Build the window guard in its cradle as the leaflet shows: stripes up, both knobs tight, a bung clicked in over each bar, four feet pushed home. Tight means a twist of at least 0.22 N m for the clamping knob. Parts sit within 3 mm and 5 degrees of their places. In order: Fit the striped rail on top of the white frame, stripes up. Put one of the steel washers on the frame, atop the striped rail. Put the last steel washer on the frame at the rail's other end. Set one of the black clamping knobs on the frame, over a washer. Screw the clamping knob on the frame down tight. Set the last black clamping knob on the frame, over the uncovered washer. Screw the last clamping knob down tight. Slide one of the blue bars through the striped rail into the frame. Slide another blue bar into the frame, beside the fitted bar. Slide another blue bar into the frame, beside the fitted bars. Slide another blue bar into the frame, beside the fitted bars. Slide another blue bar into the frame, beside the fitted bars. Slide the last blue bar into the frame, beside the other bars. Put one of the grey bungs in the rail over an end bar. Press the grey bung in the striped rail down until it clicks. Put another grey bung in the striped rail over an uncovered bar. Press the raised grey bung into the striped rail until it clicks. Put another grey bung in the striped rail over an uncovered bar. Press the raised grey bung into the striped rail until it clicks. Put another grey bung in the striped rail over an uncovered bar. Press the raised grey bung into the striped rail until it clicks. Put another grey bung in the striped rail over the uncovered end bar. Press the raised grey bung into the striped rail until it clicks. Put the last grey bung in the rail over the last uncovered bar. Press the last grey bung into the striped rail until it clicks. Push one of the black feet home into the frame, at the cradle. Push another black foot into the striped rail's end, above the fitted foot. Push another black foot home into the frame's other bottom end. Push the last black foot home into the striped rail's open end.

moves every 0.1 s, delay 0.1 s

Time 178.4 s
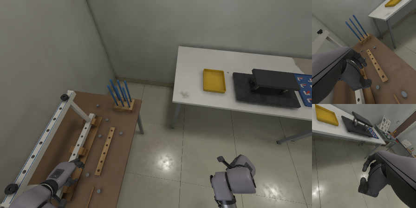C560 R592680270500600500585500552008t516530608i522562609m505544574r489540566l473537560e572648176 L411682256500600500486500401041t515481624i523426625m505425626r489460566l473462559e390616155 E494560

hold
hold
hold
L500500500
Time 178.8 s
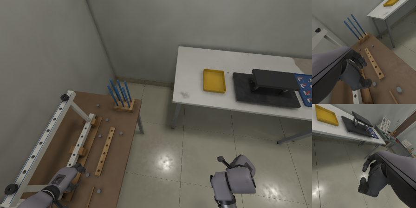C560 R592680270500600500585500552008t516530608i522562609m505544574r489540566l473537560e572648176 L411682255500600500486500401041t515481624i523426625m505425626r489460566l473462559e391616153 E494560

R500498500 L501498500
R500491500e500491500 L500492500e500492500
R500483500e501482500 L500483500e500483500
R500476500e501477500 L500476500e497474501
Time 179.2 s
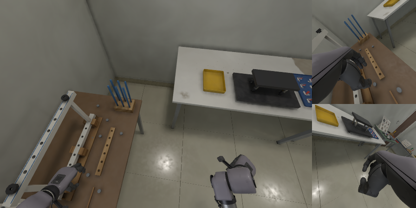C560 R591675269500600500586500551008t516530608i522562609m505544574r489540566l473537560e569644176 L410678257500600500484500401041t515481624i523426625m505425626r489460566l473462559e388612156 E494560

R500473500e501478501 L500473500e491468503
R500473500e501478501 L499473500e492470503
R500477500e500478500 L499477500e498476500
R500482500e499478499 L501481500e506484498
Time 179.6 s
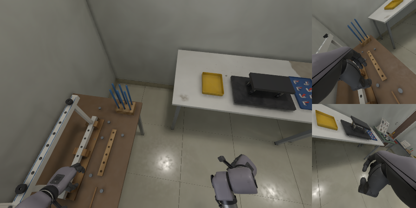C560 R591675271500600500585500552008t516530608i522562609m505544574r489540566l473537560e570646178 L410678258500600500485500401041t515481624i523426625m505425626r489460566l473462559e386611157 E494560

R500488500e499480499 L501488500e511493496
L500496500
hold
hold
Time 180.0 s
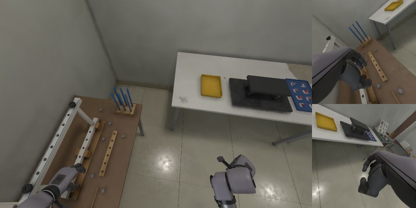C559 R589679272500600500585500553008t516530608i522562609m505544574r489540566l473537560e569646179 L409681257500600500486500401041t515481624i523426625m505425626r489460566l473462559e389615155 E494560

hold
hold
B500500502
B499498507
B498496515
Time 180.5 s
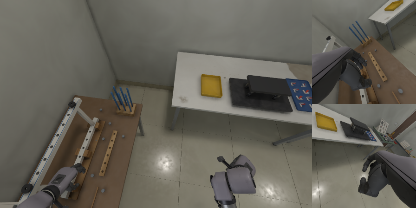C559 R589678273500600500584500553008t516530608i522562609m505544574r489540566l473537560e570646179 L408681256500600500487500401041t515481624i523426625m505425626r489460566l473462559e389614154 E494560

B497494524
B497493533
B496491541
B495489548
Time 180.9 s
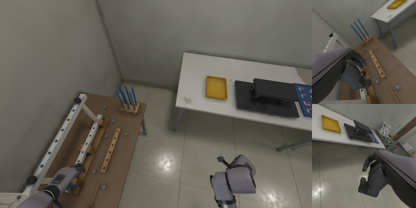C559 R587677274500600500584500554008t516530608i522562609m505544574r489540566l473537560e569645181 L406679256500600500488500401041t515481624i523426625m505425626r489460566l473462559e389613152 E494560

B495487554
B494486561
B494485567
B493483573
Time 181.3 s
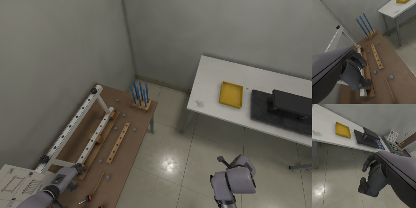C560 R593679272500600500583500555008t516530608i522562609m505544574r489540566l473537560e578647179 L413681251500600500489500401041t515481624i523426625m505425626r489460566l473462559e399615145 E494560

B493482577
B492481580
B492480584
B492480586
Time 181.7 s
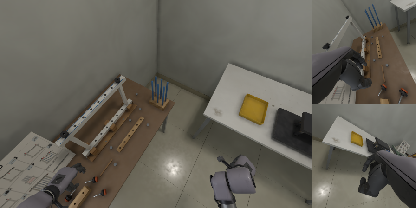C560 R586681277500600500582500557008t516530608i522562609m505544574r489540566l473537560e572649184 L406683253500600500491500400041t515481624i523426625m505425626r489460566l473462559e394617146 E494560

B492480588
B492480587
B492479587
B492479588
